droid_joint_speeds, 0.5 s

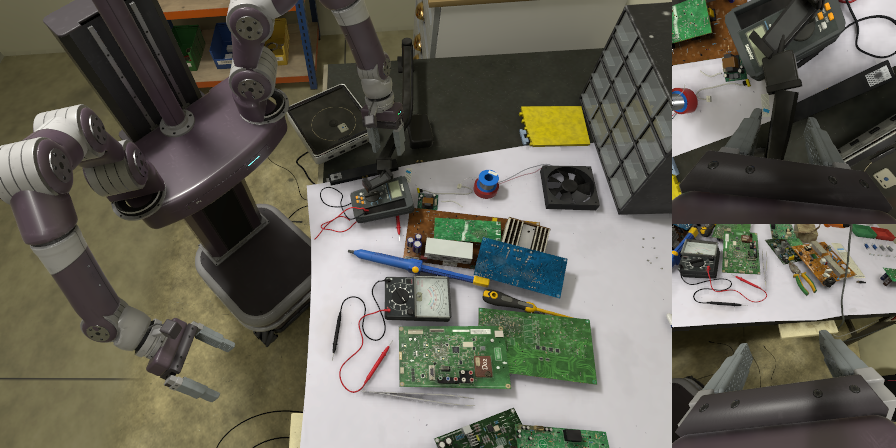R joints 32 16 34 104 96 42 12, 503 -291 912, 69 35 -63, 64 -71 30, 94. L joints 45 13 30 119 65 20 2, 331 365 837, 32 -11 -94, -90 -34 -26, 60. Torso joints 627. Camera 856 -207 1777, -42 29 -86, 69 72 -9

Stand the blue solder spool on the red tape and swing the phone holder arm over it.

[0.00, 0.00, 0.00, 0.00, 0.00, 0.00, 0.00, 0.00, 0.00, 0.02, -0.02, 0.00, -0.01, 0.00, 0.01, 0.75, -0.001]
